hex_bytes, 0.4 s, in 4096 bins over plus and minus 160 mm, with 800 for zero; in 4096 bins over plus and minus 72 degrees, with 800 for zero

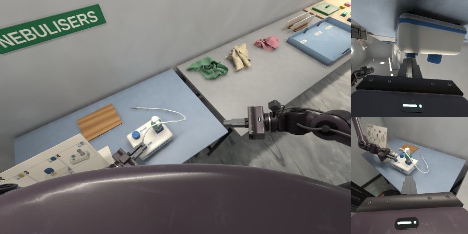R 199 470 230, -87 45 19, 21 0 98, 0. L -155 619 185, 60 21 77, -79 1 61, 12. Base. Camera 1525, 0 88 48, 100 0 0

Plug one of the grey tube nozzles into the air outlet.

8007FA7FC800800800FFF7F97FE7FB8008067FDB5C800800800
